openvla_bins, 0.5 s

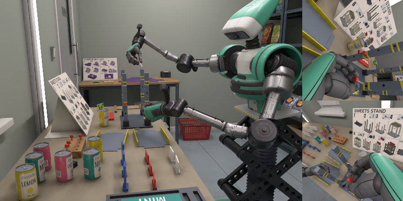R -68 -216 1468, 48 74 -47, -87 35 -34, 5, tips 15 38 124, 24 58 125, 6 57 125, -10 42 56, -22 42 51. L -12 25 1274, -14 -20 97, 89 -46 3, 4, tips 15 -37 124, 24 -59 126, 6 -54 125, -10 -43 56, -22 -42 51. Base. Camera 1229, -2 -98 -20

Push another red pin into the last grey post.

132 194 182 56 181 94 0 128 128 128 128 128 128 128 128 128 128 128 128 128 128 128 128 128 129 128 128 128 0 128 128 128 128 128 128 128 128 128 128 128 128 128 128 128 128 128 128
